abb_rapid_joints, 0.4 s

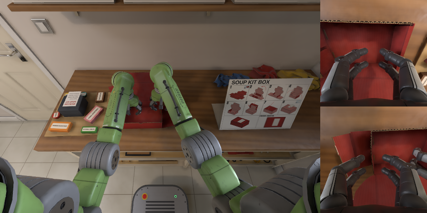R joints -24 2 71 36 47 -132 -19, 539 -4 129, 8 1 -100, -1 100 1, 39, tips 19 -28 147, 18 28 147, -18 28 147, -18 -28 147. L joints -5 -11 78 35 42 -123 -41, 540 156 81, 6 0 -100, -2 100 -1, 26, tips 19 21 147, 18 -21 147, -18 -21 146, -18 21 146. Torso joints 772. Base. Head 0 55. Camera 106 0 747, 57 0 -82, 0 -100 0
T_ROB_R: MoveAbsJ [-23.7,1.9,71.2,36.0,46.9,-132.3,-18.5], vmax, fine, tool0;
T_ROB_R: g_MoveTo 39.5;
T_ROB_R: Set_thumb [18.6,-27.6,146.6];
T_ROB_R: Set_index [18.4,27.8,146.5];
T_ROB_R: Set_middle [-18.4,27.6,146.5];
T_ROB_R: Set_ring [-18.4,-27.6,146.6];
T_ROB_L: MoveAbsJ [-5.3,-10.8,78.0,35.5,42.3,-122.5,-41.1], vmax, fine, tool0;
T_ROB_L: g_MoveTo 25.9;
T_ROB_L: Set_thumb [18.5,20.9,146.9];
T_ROB_L: Set_index [18.4,-21.1,146.5];
T_ROB_L: Set_middle [-18.4,-20.7,146.1];
T_ROB_L: Set_ring [-18.4,20.9,146.4];
Set_torso [771.6];
Set_base [0.0,0.0,0.0];
Set_head [0.0,55.0];

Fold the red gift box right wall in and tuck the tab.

T_ROB_R: MoveAbsJ [-23.7,1.7,72.6,34.9,47.0,-132.3,-18.5], vmax, fine, tool0;
T_ROB_R: g_MoveTo 39.6;
T_ROB_R: Set_thumb [18.7,-27.7,146.6];
T_ROB_R: Set_index [18.4,27.9,146.5];
T_ROB_R: Set_middle [-18.4,27.5,146.5];
T_ROB_R: Set_ring [-18.4,-27.7,146.5];
T_ROB_L: MoveAbsJ [-6.1,-9.4,68.4,37.0,36.4,-112.2,-45.9], vmax, fine, tool0;
T_ROB_L: Set_index [18.4,-21.0,146.5];
T_ROB_L: Set_middle [-18.4,-20.8,146.0];
T_ROB_L: Set_ring [-18.4,20.7,146.6];
Set_torso [767.8];
